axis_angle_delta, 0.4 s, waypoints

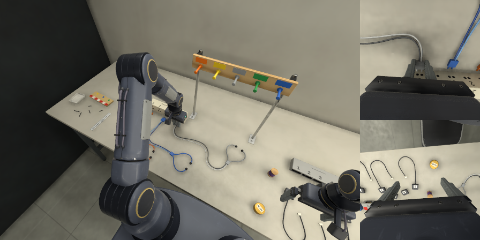R 307 -280 186, 0 0 -100, 0 100 0, 110. L 515 305 30, 9 0 -100, 1 100 0, 23. Base. Camera 39 35 769, 54 29 -79, 46 -89 0

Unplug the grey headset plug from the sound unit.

right position: 0.1 0.0 0.0
left position: -0.3 0.0 -1.2; rotation: -0.17 0.98 0.03 0.1; gripper: 0.0
base: 0.0 0.0 0.0
